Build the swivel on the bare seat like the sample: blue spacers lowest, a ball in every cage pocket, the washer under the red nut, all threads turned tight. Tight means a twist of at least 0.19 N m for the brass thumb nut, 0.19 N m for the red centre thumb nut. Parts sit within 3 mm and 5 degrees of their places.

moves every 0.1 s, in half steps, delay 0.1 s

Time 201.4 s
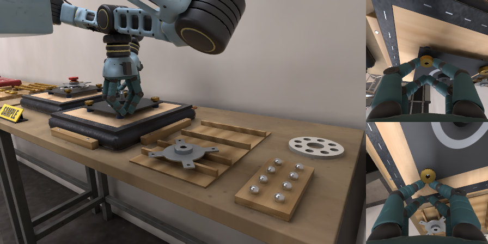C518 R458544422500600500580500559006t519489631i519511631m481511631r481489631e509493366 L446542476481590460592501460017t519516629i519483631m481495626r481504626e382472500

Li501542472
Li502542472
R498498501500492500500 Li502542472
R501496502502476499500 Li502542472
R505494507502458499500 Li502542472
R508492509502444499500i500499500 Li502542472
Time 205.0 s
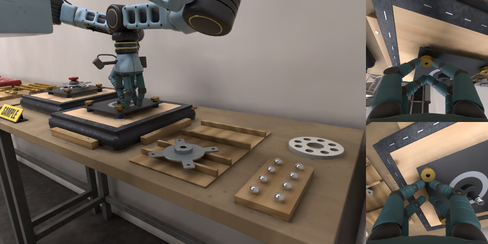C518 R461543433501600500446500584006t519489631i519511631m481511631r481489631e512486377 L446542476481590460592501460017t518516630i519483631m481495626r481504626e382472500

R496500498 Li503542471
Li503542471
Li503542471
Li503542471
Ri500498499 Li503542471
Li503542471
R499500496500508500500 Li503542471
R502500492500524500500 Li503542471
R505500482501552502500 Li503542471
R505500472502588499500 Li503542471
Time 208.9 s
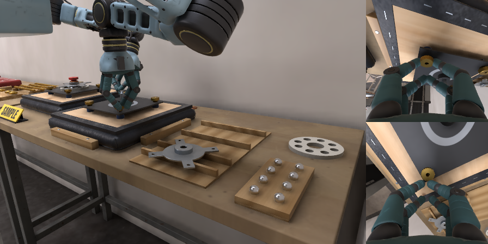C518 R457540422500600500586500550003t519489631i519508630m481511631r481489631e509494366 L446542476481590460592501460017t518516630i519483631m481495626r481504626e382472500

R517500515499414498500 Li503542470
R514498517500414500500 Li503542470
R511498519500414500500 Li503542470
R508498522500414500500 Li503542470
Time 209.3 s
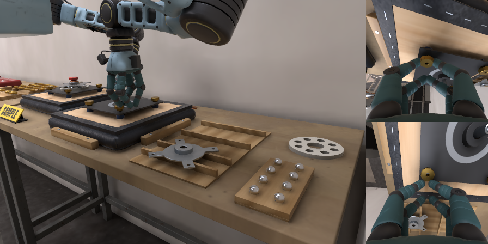C518 R461540425500600500548500588005t519489631i519510631m481511631r481489631e511490368 L446542476481590460592501460017t518516630i519483631m481495626r481504626e382472500

R506500523500414500500 Li503542470
R502500523500414500500 Li503542470
R500498524500414500500 Li503542470
R494498523500414500500 Li503542470
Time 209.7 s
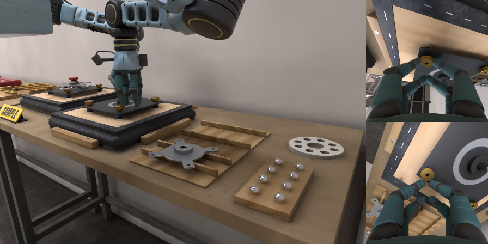C518 R462541429500600500495500600005t519489631i519511631m481511631r481489631e512488372 L446542476481590460592501460017t518516630i519483631m481495626r481504626e382472500

R492498523500414500500e502486530 Li503542470
R491498518502430499500e501486526 Li503542470
R494498509502460499500 Li503542470
Li503542470
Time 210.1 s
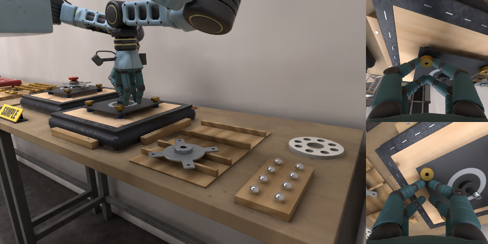C518 R461540434500600500448500586005t519489631i519511631m481511631r481489631e512486377 L446542476481590460592501460017t518516630i519483631m481495626r481504626e382472500

Li503542470
R499500498500500500500 Lt500475488i503542470
Li503542470
Li503542470
L499498498t500474487i503542470
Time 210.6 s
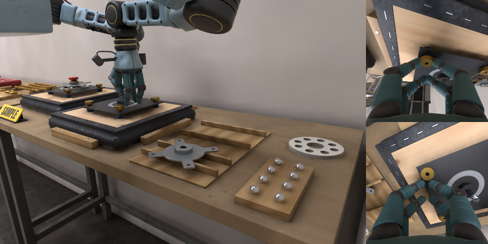C518 R461541434500600500446500584005t519489631i519511631m481511631r481489631e512485377 L446542476482590460592501460017t518516630i519483631m481495626r481504626e382472500

Li503542470
Li503542470
Li503542470
L499498498i503542470
Li503542470
Lm500526482
Lm500525482r500476482
R499498498t500493500i500508500m500507500r500493500 Lt500481492i500532482m500517488r500483488
R499492498t500485500i500515500m500515500r500485500 L499496498499500498500t500494498i500510496m500503497r500497497
R496488498500498500500 L499494498499502496500t500501500i500499500m500495500r500505500
R492484496500494500500i500510500 Lt500503500i500497500m500493501r500507501
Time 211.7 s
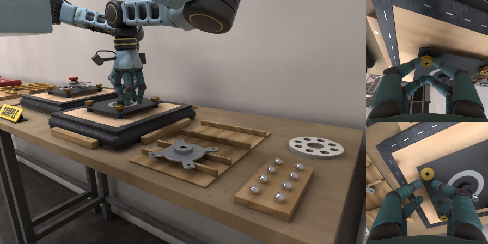C518 R461540434500600500446500584023t519480631i519519631m481519631r481481631e512485377 L446542476482590459592501460019t518517630i519482631m481493626r481505626e382472500

R488482494500490500500 L499492498t500506500i500496500m500490501r500510501
R484480494500482500500 L499480498503498498500t500510500i500493499m500485503r500516503
R482482495500478500500 L498470497511496495500t500506501i500493500m500486504r500515504
R482488495498480501500 L495470493533492487500i500496500r500512504
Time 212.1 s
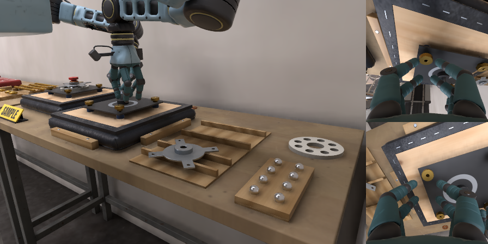C518 R459537433500600500439500579036t519474631i519526631m481526631r481474631e513484378 L446539476484591461592499460032t518524630i519476631m481482628r481517628e381471500

R487496495498486501500 L496476491552488481500i500499500m500494502
R489506495500492500500 L495482489560486478500
R495514496 L496490488554488480500
R498516497 L499506491533492487500
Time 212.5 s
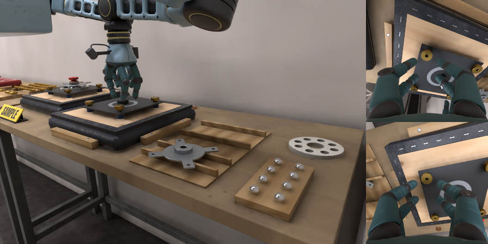C518 R457537432500600500433500574036t519474631i519526631m481526631r481474631e512485380 L446535475498600494595500468036t518525631i519474631m481474631r481526631e376462503

R500512500 L499520496t500501500
L499518498
L497510499
L497502499502500499500
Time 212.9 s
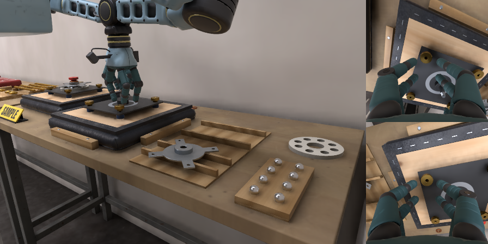C518 R457539432500600500433500574036t519474631i519526631m481526631r481474631e512485380 L446538475501600500595499469036t518526631i519474631m481474631r481526631e377463503

hold
hold
R498510497 L497510499498500501500t500499500i500501500m500501500r500499500
R496520498 L496522501499498503500
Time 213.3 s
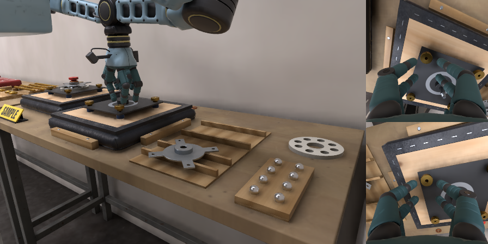C518 R457539432500600500433500574036t519474631i519526631m481526631r481474631e512485380 L446539475501600500595499469036t518526631i519474631m481474631r481526631e377463503

R496524498 L496526501
R499520498 L497522499
R499512498 L499514498
hold
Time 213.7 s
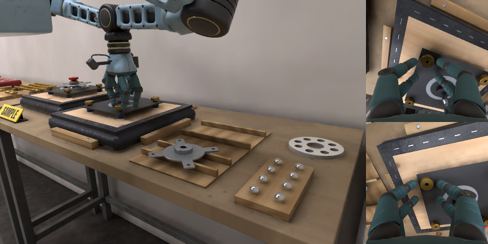C518 R457543432500600500433500574036t519474631i519526631m481526631r481474631e511487379 L445543475500600500595500470035t518525631i519474631m481475631r481525631e378465502

hold
hold
R501500497500514500500t500506500i500495500m500494500r500506500 L494498499499516498500t500494500i500506500m500505500r500495500
R502500496500534500500t500512500i500489500m500488500r500512500 L491498501499536498500t500488500i500512500m500511500r500489500
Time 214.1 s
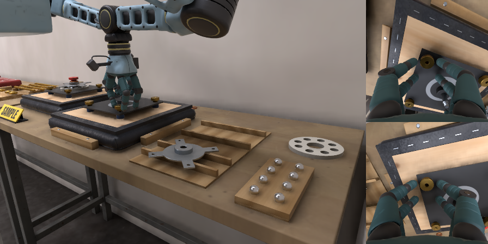C518 R457543432500600500433500574036t519474631i519526631m481526631r481474631e511487379 L445543475500600500595500470035t518525631i519474631m481475631r481525631e378465502

R504500492500566500500t500512500i500489500m500488500r500512500 L486498505499572498500t500488500i500512500m500511500r500489500
R505500487500592500500i500489500m500490500r500508500 L484500509502604499500t500495500i500508500
R502500482500610500500t500499499i500501500r500506500 L485500513502622499500t500494497i500509496m500507497r500493497
R499500481499616498500t500508497i500491497m500493497r500507497e495516479 L485500517500630500500t500485492i500524488m500519490r500481490
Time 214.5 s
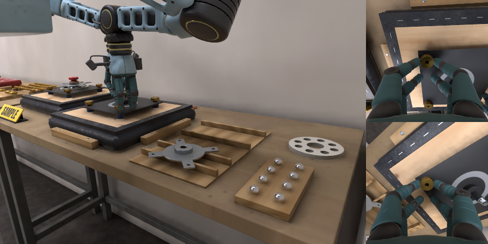C518 R458543430500600500471500596020t519482632i519518632m481514631r481486631e511489376 L444543476501600500570500428020t518518632i519482632m481485631r481515631e376464503

R496500481499616498500t500517493i500476489m500481490r500521490 L489500520500630500500t500476486i500536477m500530480r500470480
R495500482500616500500t500526487i500464479m500470480r500531480 L495498521500632500500m500525483r500474483
R490500482502616499500t500527486i500462476m500472480r500529480 L499498520502632499500t500474487i500537477m500522485r500477485e498488501
R489500484502616499500t500527486 L504498519502632499500m500522487e504488499
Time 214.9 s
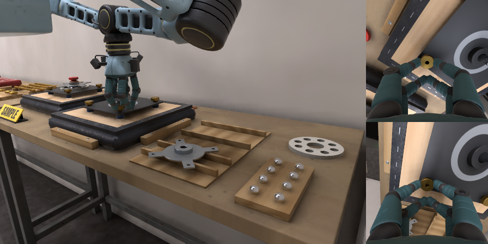C518 R457543427500600500543500590017t519484631i519517631m481505627r481495628e510492372 L442544480500600500495500400017t519517630i519483631m481495625r481505626e374463504

R485500486500616500500i500462476m500474482 L507498517502630499500e504490499
R485500489500616500500 L510498515500630500500m500522486e510494498
R482498491500616500500t500526487 L514498513500630500500
R481500494500616500500 L516498509500632500500
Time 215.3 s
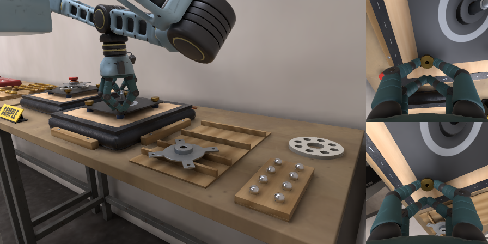C518 R455543425500600500595500530017t519484631i519517631m481505627r481495628e505499369 L444544484500600500417500444017t519517630i519483631m481495626r481505626e375461503

R481500496500616500500 L518498505502632499500
R480498499500608500500e472534502 L517498500502624499500
R486494500502574499500 L512498499500586500500
R492492498500536500500
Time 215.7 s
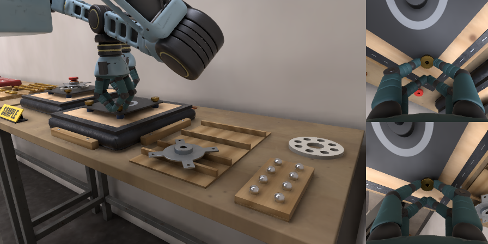C518 R452543425500600500594500466017t519484631i519517631m481505627r481495628e500505369 L448544485500600500401500515017t519517630i519483631m481495626r481505626e378461503

L499496498500512500500
R496492498
hold
hold
R498498497500500500500
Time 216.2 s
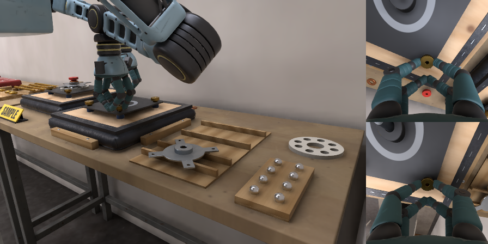C518 R452543425500600499592500461017t519484631i519517631m481505627r481495628e500505369 L448544485500600500402500521017t519517630i519483631m481495626r481505626e378461503

hold
L497498499
hold
R499498498500500500500
hold
Rm500475482 Lm500521485r500478485
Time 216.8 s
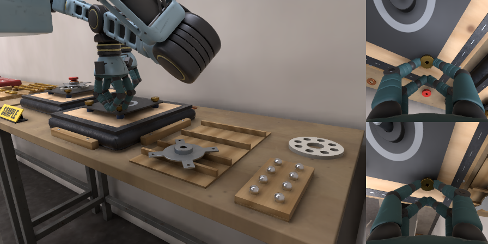C518 R452543425500600499592500460017t519484631i519517631m481505627r481495628e500505369 L448544485500600500402500521017t519516630i519483631m481495626r481505626e378461503

Rm500476482r500525481 Lm500520485r500479485
Rt500519492i500471485m500483488r500517488 Lt500482493i500528486m500514491r500485491
Rt500506498i500491497m500497497r500503497 Lt500495499i500509497m500502498r500497498
Rt500499500i500501500m500504500r500495500 Lt500501500i500499500m500496500r500504500
Rt500497500i500503500m500507501r500493501 Lt500503500i500497500m500494501r500507501
Rt500495500i500505500m500510502r500490502 Lt500505500i500495500m500491501r500510501
Rt500492500i500508500m500515503r500485503 Lt500508500i500494499m500486503r500514503
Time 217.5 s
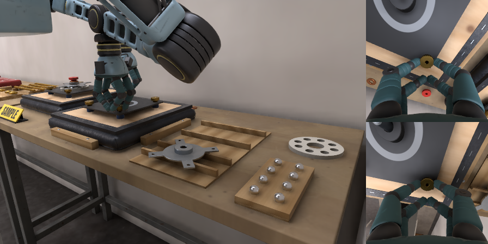C518 R452543425500600499592500460022t519481631i519520631m481508627r481492627e500505369 L448543485500600500402500521022t519519630i519480631m481492626r481508626e378461503

Ri500506500m500514503r500486503 Lt500505501i500495500m500487504r500513504
R497500499t500497500i500502500r500489502 Li500497500m500489503r500510503
R499500498502496499500 L499498498500496500500i500499500m500493502r500506502
R499498496502480499500t500501500 L496498498500484500500m500496501
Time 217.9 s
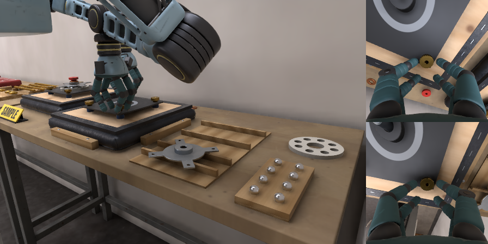C518 R452543425500600499592500460035t519474631i519526631m481523630r481477630e500505369 L448543485500600500402500521034t519525631i519475631m481478630r481522630e378461503

R502496492502460499500 L492498498500462500500
R508496494502424499500 L484498499500424500500
R515498497502392499500 L481498496500388500500
R518500502499374498500r500501501 L477498492500368500500m500501500
